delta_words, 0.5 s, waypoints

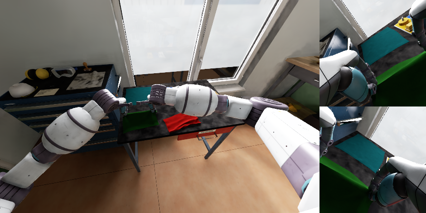R -48 540 501, 0 100 0, -18 0 98, 0, tips 22 58 151, 30 76 153, 6 70 154. L -235 542 469, 0 100 0, 16 0 -99, 0, tips 23 -60 148, 30 -73 152, 6 -53 151. Base. Head -10 45. Camera 1426, 0 71 71, 100 0 0

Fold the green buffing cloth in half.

R right 1 up 45 near 8 tipaway 0t502520491i499488496m500492497 L right 2 up 44 near 9 tipaway 0t498512506i500497502m499493504 B500500500 E501500
